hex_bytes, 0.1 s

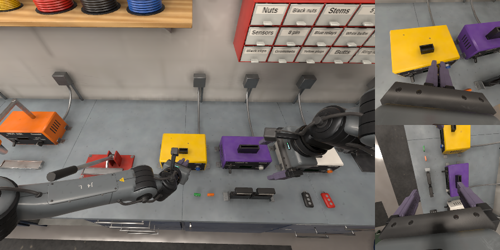R 239 449 220, -20 96 17, -3 -18 98, 94. L -13 661 304, 30 68 67, 91 1 -41, 8. Base. Camera 809, 0 79 61, 100 0 0

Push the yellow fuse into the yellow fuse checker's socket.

80080080080080080000083C7EC7D875F7FF899FF0800800800
